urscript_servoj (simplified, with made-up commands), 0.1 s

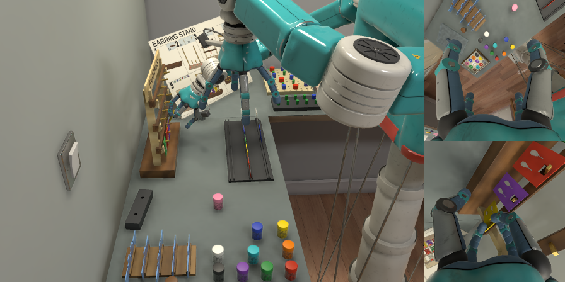R joints 33 49 -43 73 34 -43 46, 605 -432 102, 64 -8 -76, 74 -15 65, 56, tips 0 -58 123, 0 0 119, 0 11 123, -30 0 123. L joints 91 42 -62 92 -81 102 -19, 457 120 428, 0 0 -100, 1 -100 0, 126, tips 0 73 123, 73 0 123, 0 -73 123, -73 0 123. Torso joints 590. Base. Camera 559 861 812, -5 -84 -54, -100 8 -3
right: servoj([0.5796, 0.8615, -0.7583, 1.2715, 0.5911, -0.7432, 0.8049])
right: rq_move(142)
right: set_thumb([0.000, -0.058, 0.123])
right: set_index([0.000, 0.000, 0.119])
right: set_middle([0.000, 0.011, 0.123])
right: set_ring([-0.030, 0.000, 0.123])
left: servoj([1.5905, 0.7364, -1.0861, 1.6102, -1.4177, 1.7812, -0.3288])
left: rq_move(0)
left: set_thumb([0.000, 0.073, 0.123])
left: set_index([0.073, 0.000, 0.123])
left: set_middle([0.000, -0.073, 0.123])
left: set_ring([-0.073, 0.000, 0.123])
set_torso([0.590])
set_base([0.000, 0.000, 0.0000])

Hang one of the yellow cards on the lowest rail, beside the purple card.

right: rq_move(172)
right: set_thumb([0.000, -0.057, 0.123])
right: set_index([0.001, 0.000, 0.119])
right: set_middle([0.000, 0.011, 0.122])
